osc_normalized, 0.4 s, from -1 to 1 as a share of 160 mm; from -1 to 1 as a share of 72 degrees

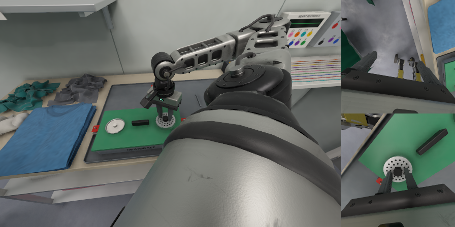R 258 -335 97, 0 0 -100, 99 12 0, 32. L 492 254 257, 0 0 -100, 0 -100 0, 110. Base. Head -60 48. Camera 79 -68 466, 34 -58 -74, -87 -50 0

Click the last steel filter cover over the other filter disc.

[0.225, -0.289, 0.192, 0.000, 0.000, 0.000, 0.41, 0.000, 0.000, 0.000, 0.000, 0.000, 0.000, -1.00, 0.000, 0.000, 0.000, 0.000, 0.000]
